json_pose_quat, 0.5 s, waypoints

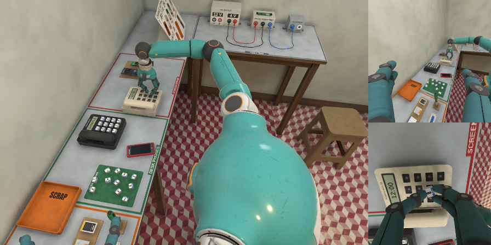R 520 -455 71, -1 0 -100, -99 -11 1, 10, tips 0 -14 145, 12 14 147, -12 13 146. L 326 286 421, 57 -81 -17, -82 -55 -14, 126, tips 0 75 145, 12 -74 147, -12 -74 147. Base. Camera 103 334 879, 18 -61 -77, -96 -29 0
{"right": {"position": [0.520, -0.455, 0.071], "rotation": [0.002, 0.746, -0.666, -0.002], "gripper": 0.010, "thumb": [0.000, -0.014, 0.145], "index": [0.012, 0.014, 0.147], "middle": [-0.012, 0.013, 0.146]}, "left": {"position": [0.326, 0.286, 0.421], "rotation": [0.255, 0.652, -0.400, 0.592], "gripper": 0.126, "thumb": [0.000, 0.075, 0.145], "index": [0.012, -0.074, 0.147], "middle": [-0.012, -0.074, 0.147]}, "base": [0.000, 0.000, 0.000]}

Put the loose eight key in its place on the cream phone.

{"right": {"position": [0.521, -0.450, 0.065], "rotation": [0.032, 0.691, -0.722, -0.020], "gripper": 0.000, "thumb": [0.000, -0.011, 0.144], "index": [0.012, 0.010, 0.146], "middle": [-0.012, 0.012, 0.146]}}
